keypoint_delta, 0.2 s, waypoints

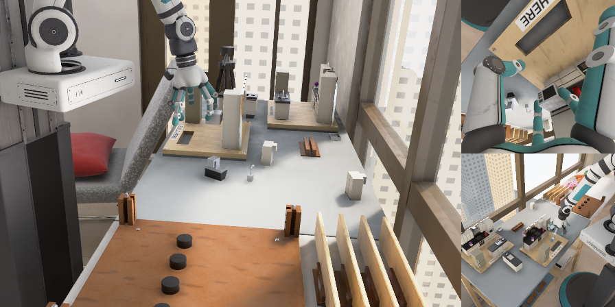R -87 412 1334, 20 98 -3, 97 -20 -12, 79, tips 0 -48 147, 113 -37 129, 28 38 146, -29 39 147, -113 -36 129. Base. Camera 518, 1 37 93, 100 -4 0

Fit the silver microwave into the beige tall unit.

R506500500515497498486502502t500500500i500501500m490498499r512498498l500500500 B500500500
